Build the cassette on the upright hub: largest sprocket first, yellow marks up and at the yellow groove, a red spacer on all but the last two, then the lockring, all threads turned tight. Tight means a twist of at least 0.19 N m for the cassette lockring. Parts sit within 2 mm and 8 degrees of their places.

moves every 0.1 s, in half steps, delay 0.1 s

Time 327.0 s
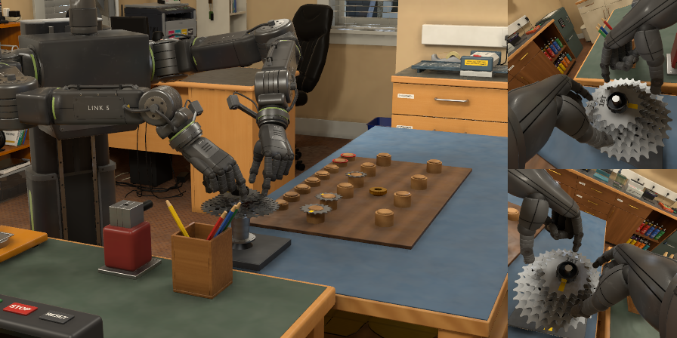C515 R487608605518594528579503439048t512498605i512580605m505537562r492534555l482532550e386568625 L503608617472596496470495595046t512501605i512422606m505464561r492466554l482467549e514551716

R490440499 L503442505m500500501e497480503
R494456500 L501456504
R496474501
hold
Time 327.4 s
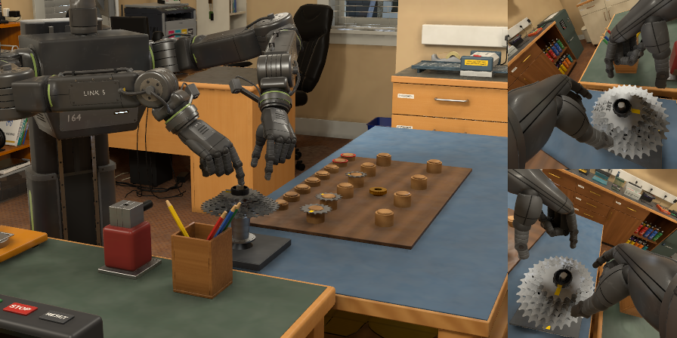C515 R486599605518594528579503439048t512498605i512580605m505537562r492534555l482532550e386564624 L503599618472596496470496595048t512502605i512419606m505464562r492466555l482467550e514547717

hold
hold
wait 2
Lt500501500i502499500m500500504
Lt500504500i504496500m499496519
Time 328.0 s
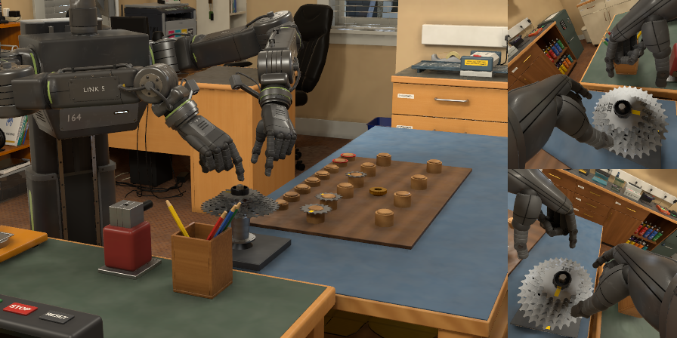C515 R486598605518594528579503439048t512498605i512580605m505537562r492534555l482532550e386563625 L504598618472596496470495595048t512502605i512419606m505464562r492466555l482467550e514546717

Lt500507499i506493499m498476537
Lt500507498i506493498m499456537
L498498501m499455524
Lm502467507
